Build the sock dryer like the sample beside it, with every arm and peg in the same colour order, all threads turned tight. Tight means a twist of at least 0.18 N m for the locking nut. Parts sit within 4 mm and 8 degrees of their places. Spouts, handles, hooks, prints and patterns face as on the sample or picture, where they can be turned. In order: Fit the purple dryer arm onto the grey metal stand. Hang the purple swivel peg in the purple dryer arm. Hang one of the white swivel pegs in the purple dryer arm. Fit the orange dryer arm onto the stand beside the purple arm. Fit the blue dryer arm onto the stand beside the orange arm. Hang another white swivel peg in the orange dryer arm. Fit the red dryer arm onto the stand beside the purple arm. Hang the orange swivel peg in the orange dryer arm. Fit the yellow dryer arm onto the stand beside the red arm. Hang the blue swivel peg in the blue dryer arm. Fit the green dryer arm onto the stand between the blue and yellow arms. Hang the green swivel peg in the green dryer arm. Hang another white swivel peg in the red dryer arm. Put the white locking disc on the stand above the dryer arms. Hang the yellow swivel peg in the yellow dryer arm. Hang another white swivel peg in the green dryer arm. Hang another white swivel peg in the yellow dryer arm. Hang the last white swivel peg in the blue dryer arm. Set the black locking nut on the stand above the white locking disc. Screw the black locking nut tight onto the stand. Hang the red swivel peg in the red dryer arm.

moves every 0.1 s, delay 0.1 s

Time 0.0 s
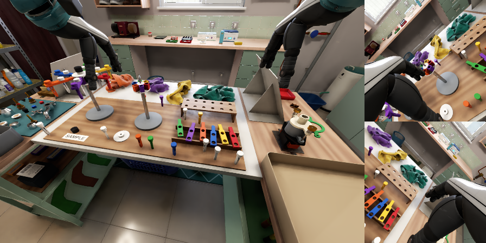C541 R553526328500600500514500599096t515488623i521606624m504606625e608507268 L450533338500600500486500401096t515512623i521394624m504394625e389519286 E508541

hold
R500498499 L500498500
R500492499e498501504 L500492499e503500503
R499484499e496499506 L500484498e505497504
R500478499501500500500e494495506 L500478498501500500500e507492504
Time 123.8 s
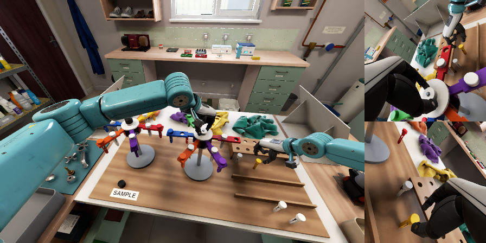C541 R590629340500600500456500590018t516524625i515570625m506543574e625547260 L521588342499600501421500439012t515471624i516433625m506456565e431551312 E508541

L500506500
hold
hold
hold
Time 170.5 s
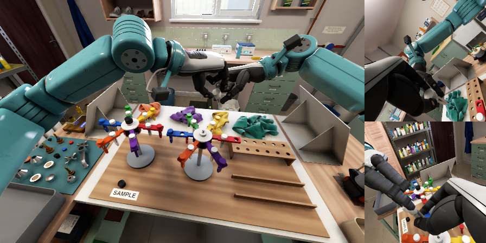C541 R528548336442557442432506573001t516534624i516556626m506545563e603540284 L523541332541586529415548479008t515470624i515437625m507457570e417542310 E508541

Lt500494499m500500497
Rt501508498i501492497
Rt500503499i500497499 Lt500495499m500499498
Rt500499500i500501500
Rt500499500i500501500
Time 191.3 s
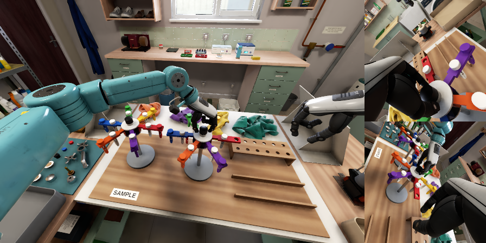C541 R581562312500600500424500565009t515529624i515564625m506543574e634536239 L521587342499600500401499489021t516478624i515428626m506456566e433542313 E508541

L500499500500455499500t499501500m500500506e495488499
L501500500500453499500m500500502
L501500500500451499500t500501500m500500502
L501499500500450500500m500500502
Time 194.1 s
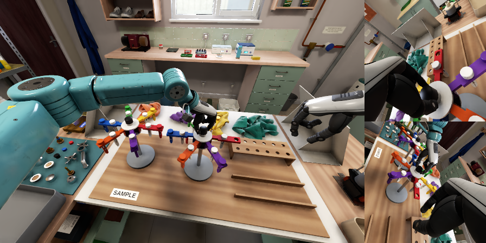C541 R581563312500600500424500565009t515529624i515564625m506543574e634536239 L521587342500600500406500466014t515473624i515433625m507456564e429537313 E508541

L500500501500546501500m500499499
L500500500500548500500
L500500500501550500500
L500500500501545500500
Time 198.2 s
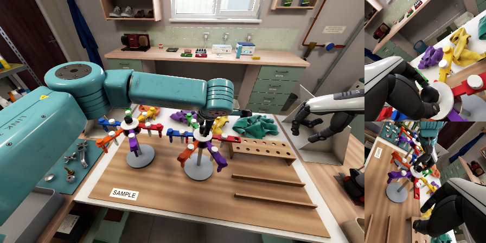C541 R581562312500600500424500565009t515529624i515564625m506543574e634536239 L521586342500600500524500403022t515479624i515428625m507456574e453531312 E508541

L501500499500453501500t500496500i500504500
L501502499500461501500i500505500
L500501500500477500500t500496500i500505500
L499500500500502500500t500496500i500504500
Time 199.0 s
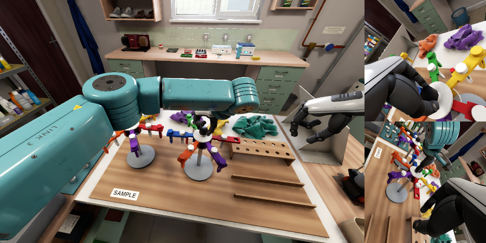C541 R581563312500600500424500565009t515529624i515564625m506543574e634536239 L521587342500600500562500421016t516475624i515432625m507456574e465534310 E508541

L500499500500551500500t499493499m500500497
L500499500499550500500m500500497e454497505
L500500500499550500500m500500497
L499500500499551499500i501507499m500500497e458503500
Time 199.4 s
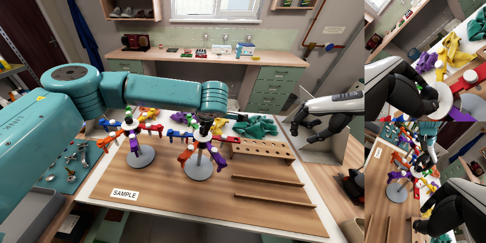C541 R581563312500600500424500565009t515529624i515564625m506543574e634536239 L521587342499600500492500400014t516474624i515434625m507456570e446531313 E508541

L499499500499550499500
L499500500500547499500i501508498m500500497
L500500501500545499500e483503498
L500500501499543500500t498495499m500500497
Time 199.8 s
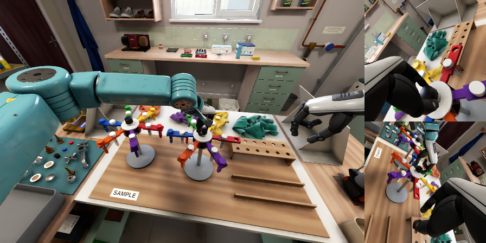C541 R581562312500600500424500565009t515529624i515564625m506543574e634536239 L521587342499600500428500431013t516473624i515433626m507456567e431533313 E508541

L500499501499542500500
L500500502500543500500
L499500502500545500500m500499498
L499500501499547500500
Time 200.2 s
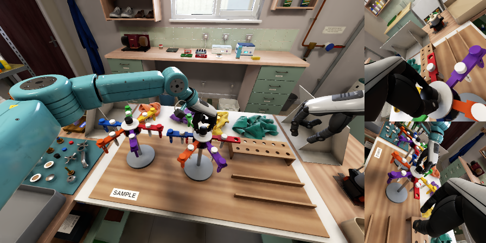C541 R581563312500600500424500565009t515529624i515564625m506543574e634536239 L521587342499600500401499487014t516473624i515433625m507456564e431538313 E508541

L500500501499549500500
L500500501500546500500t499497499i501505499
L500500501500538500500t500499500i500501500m500500501
L500499501500521500500t500501500i500499500
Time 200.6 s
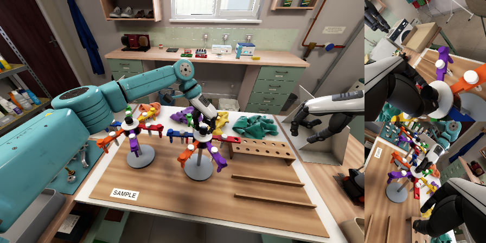C541 R581562312500600500424500565009t515529624i515564625m506543574e634536239 L521587342500600500415500553014t516473624i515433625m507455562e448543313 E508541

L500499501500497501500t500502500i500499500
L500500500500475501500t499502500i500498500
L499501500500460500500t499503500i500497500e450501504
L499500500499453500500t499503500i500496500
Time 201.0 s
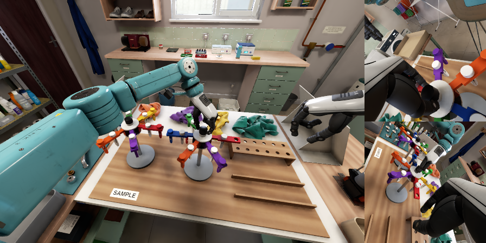C541 R581563312500600500424500565009t515529624i515564625m506543574e634536239 L521587342500600501416499555017t516475624i515431626m507455563e449543313 E508541

L500499499499451500500
L501500499500453499500t500502500i500499500m500501502
L500500499500456499500m500501505
L500500499500457499500t500501500m500501507
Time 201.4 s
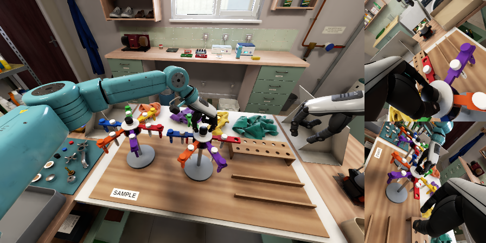C541 R581563312500600500424500565009t515529624i515564625m506543574e634536239 L521587342499600501401499489022t516478624i515427626m507455564e432540313 E508541

L500500500500456499500m499501507
L501500500500454499500m499500505
L501499500500452499500m500500503
L501499501500450500500
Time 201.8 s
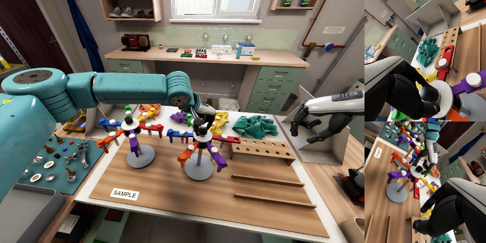C541 R581563312500600500424500565009t515529624i515564625m506543574e634536239 L521587342499600500427500432022t516479624i515427626m506457572e431533313 E508541

L501499501500449500500m500500501e537493501
L501500501500449500500
L500500501500449500500
L500500500500448500500e547503494
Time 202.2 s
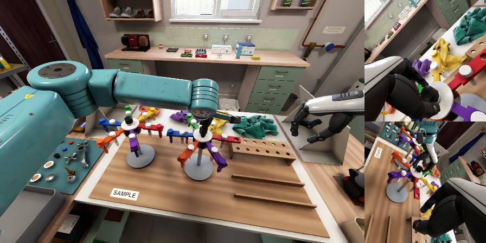C541 R581562312500600500424500565009t515529624i515564625m506543574e634536239 L521586342500600500492500400022t516479624i515427626m506457574e445530313 E508541

L500500499500448500500
L500500499500449500500
L500501499500455500500
L500501499500464501500e534506487
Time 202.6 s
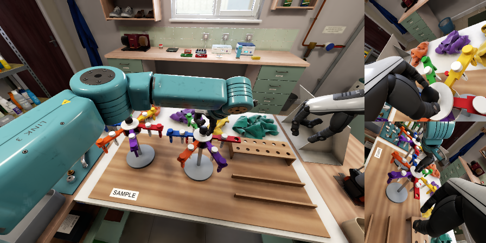C541 R581562312500600500424500565009t515529624i515564625m506543574e634536239 L521586342501600500562500422022t516479624i515427626m506457574e464533310 E508541

L500500499500478501500
L500500500500491500500
hold
L500500500
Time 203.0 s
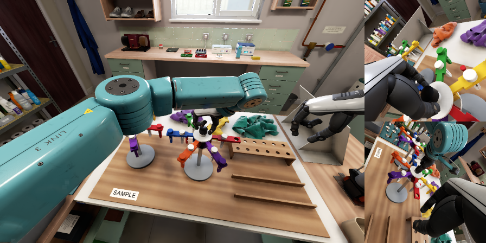C541 R581562312500600500424500565009t515529624i515564625m506543574e634536239 L521586342500600500586500449022t516479624i515427626m506457574e474535306 E508541

Lt500499500i500501500
Lt500495500i500506500
hold
Lt500495500i500506500
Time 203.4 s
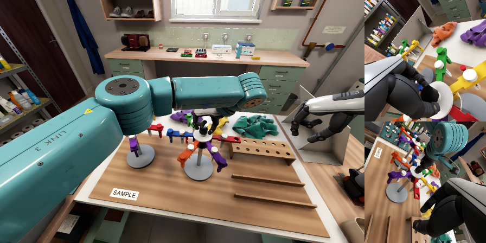C541 R581562312500600500424500565009t515529624i515564625m506543574e634536239 L521586342500600500586500449020t516477624i515429626m506457574e474535306 E508541

Lt500499500i500502500
Lt500496499i501505499m500500499
Lt500493498i501508498m500500497
L500500500500507500500
L500500500500518500500t500492498i500508498m500500497
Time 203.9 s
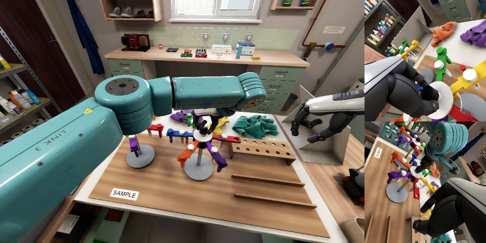C541 R581562312500600500424500565009t515529624i515564625m506543574e634536239 L521586342500600500586500449014t516474624i516433626m506457572e474535306 E508541

L500500500500531500500m500500497
L500500500500542500500i501508498m500500497e463489512
L500500500500549500500m500500497
L500499500500551500500
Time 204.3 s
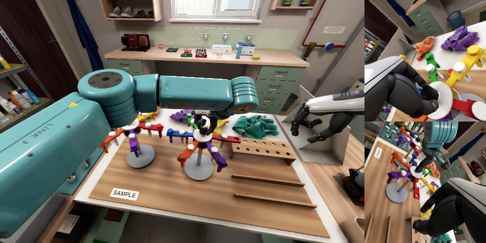C541 R581562312500600500424500565009t515529624i515564625m506543574e634536239 L521586342500600500557500418014t516474624i515433625m506457568e463532310 E508541

L500500500499551500500m500500497e453496507
L500500500499550500500
L500499500500550500500e455500501
L500500500500551500500m500499498
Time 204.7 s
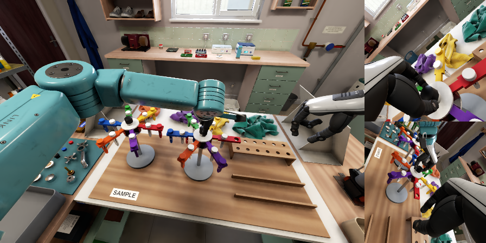C541 R581562312500600500424500565009t515529624i515564625m506543574e634536239 L521586342499600500486500401014t516474624i515433625m506457565e444530313 E508541

L499500500499549500500
L500500500499546500500e477505498
L500500500499544499500
L500499500499543499500
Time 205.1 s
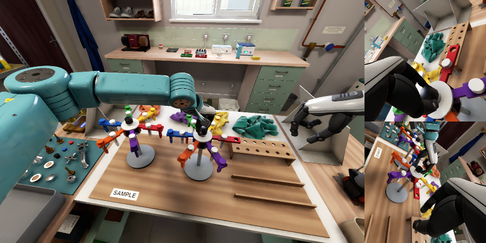C541 R581563312500600500424500565009t515529624i515564625m506543574e634536239 L521587342499600500424500435014t516473624i515433625m506456563e431533313 E508541

L500499501500543500500
L500499501500544500500
L500500500500546500500
L500500500500548500500
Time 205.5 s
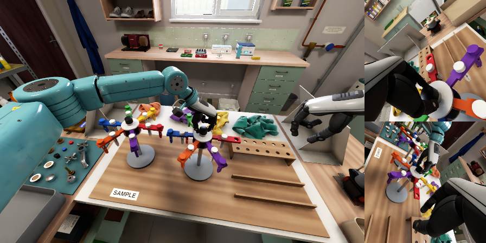C541 R581562312500600500424500565009t515529624i515564625m506543574e634536239 L521587342500600500400500492014t516473624i515433625m506456563e432539313 E508541

L500499500500550500500t499494499m500499499
L500499500501544500500t499497499i500504499m500499500
L500500500501535500500t500501500i500499500m500501500
L500499501501513501500m500501501
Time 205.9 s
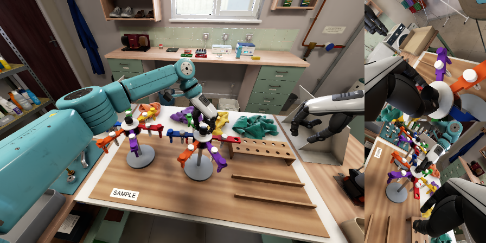C541 R581562312500600500424500565009t515529624i515564625m506543574e634536239 L521587342500600499418501557015t516474624i515433625m506455563e450543313 E508541

L500499501501489501500t500501500i500498500
L499500501501469501500t500501500i500497500e457501505
L498501500500457500500t500503500i500496500
L499501500500452500500
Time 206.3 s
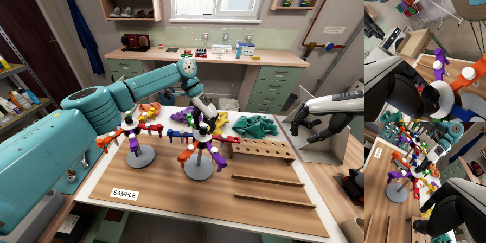C541 R581562312500600500424500565009t515529624i515564625m506543574e634536239 L521586342500600500414499551018t516476624i515430625m506456564e448543313 E508541

L500500500500452499500t500501500e462486499
L500499500500454499500t499501500m500501505
L500500499500456499500m500501507
L500500499500457499500m500501507e494489499
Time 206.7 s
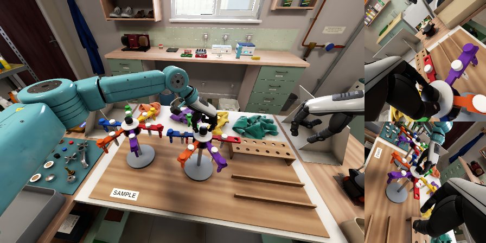C541 R581562312500600500424500565009t515529624i515564625m506543574e634536239 L521587342499600500401499484021t516478624i515428625m506456565e431538313 E508541

L501500499500455499500m500500505e504505501
L500500500500452500500m500500502
L501499501500450499500m500500502
L501499501500449499500m500499502
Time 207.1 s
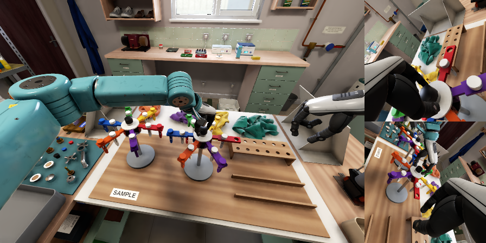C541 R581562312500600500424500565009t515529624i515564625m506543574e634536239 L521587342499600500431499427021t516478624i515427625m506457572e432536313 E508541

L500500501500449500500
L500500501500448501500e545494498
L500500500500448500500
L500500500500449500500e548498493
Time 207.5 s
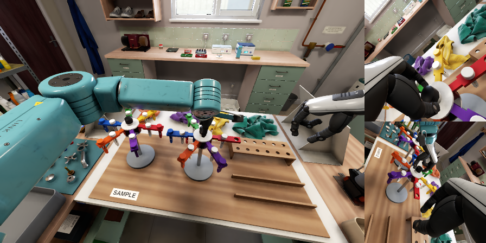C541 R581562312500600500424500565009t515529624i515564625m506543574e634536239 L521587342500600500499500400021t516478624i515427625m506457574e447535313 E508541

L500501500500449501500e549495489
L500500500500450501500t499498500i500503500
L501499499500458500500t499496500i500505500e538502486
L500501499500471500500t500496500i500505500
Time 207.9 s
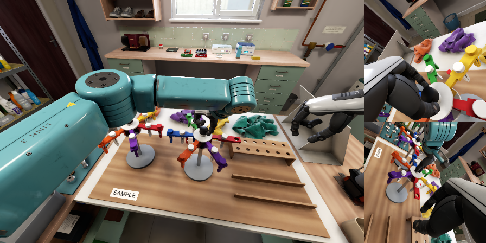C541 R581562312500600500424500565009t515529624i515564625m506543574e634536239 L521586342500600500567500426021t515478624i515428625m506456574e466534309 E508541

L499500500501495500500t500496500i500505500
L500501500500518500500t500501500i500501500
L500500501500536500500t500498500i500505499m500500499
L500500500500546500500t500493499i501508498m500500497e460491513
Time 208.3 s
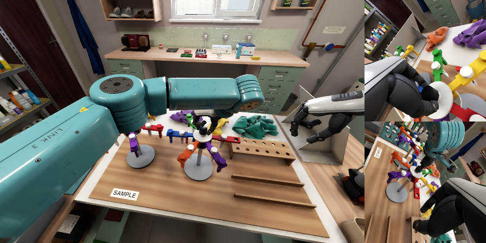C541 R581563312500600500424500565009t515529624i515564625m506543574e634536239 L521587342500600500576500435016t515475624i515432626m506456574e469535308 E508541

L500500500500550500500
L500500500500551500500t500492498i501509498m500500497e454491508
L500499500500551500500m500500497
L499500499499550500500i501508498m500500497
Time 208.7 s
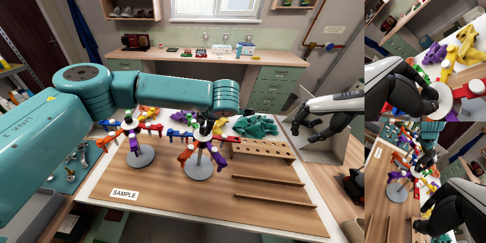C541 R581562312500600500424500565009t515529624i515564625m506543574e634536239 L521586342500600500515500401014t516474624i515434625m507456571e452531312 E508541

L499500500499550500500m500500497
L500500500499550500500e463505499
L500500500500548499500t499494499m500500497
L499499500500546499500e480503498
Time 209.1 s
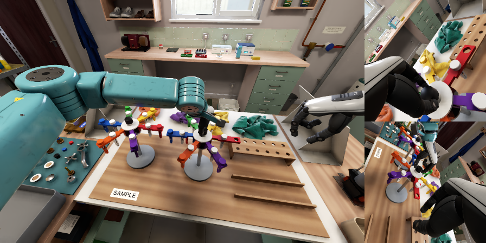C541 R581563312500600500424500565009t515529624i515564625m506543574e634536239 L521587342499600500445499417013t516473624i515433625m507456567e435532313 E508541

L499499501499544500500m500500497
L500500501499542500500
L500500501499542500500
L499500501499544500500m500499499
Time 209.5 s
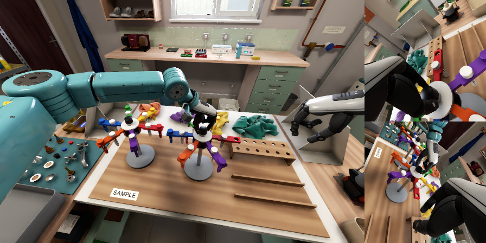C541 R581562312500600500424500565009t515529624i515564625m506543574e634536239 L521587342499600500405499468014t516473624i515433625m507456564e429535313 E508541

L500500501500546500500
L500500501500549500500
L500500501500548500500
L500500501500541500500
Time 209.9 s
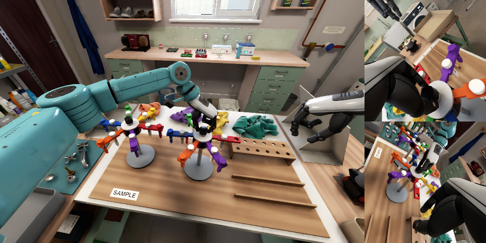C541 R581562312500600500424500565009t515529624i515564625m506543574e634536239 L521587342500600500406500534014t516473624i515433625m507455563e441543314 E508541

L500499500500530501500
L500499500500516501500
L500499500500506501500
hold
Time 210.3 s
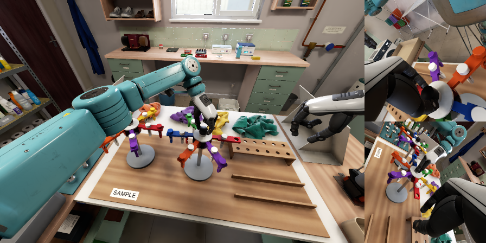C541 R581562312500600500424500565009t515529624i515564625m506543574e634536239 L521587342500600500430500571014t516474624i515433625m507455563e458542312 E508541

hold
hold
Lt498493498
Lt499497499i501504499
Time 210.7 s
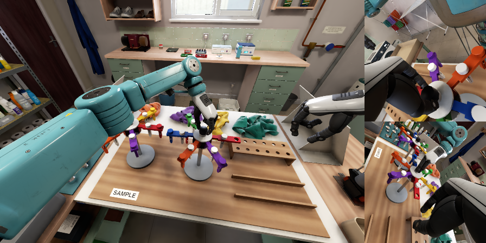C541 R581562312500600500424500565009t515529624i515564625m506543574e634536239 L521586342500600500431500572014t516474624i515433625m507455563e459542312 E508541

Lt501500500i500499500
Lt500501500
Lt500502500i500499500
L500500500t500502500i500498500
Lt500503500i500497500
Lt500503500i500497500m500500501
Lt499503500m500501505
